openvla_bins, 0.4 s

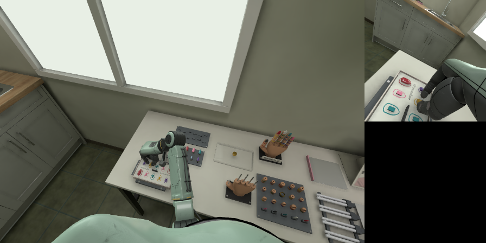R -169 215 870, -9 72 69, -92 -32 22, 1, tips 19 41 149, 21 70 151, 8 53 89, -13 48 80. Base. Head 41 49. Camera 847, 0 -66 -75

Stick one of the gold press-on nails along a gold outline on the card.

129 126 129 129 129 129 0 128 128 128 128 128 128 128 128 129 128 128 128 128 128 128 128 128
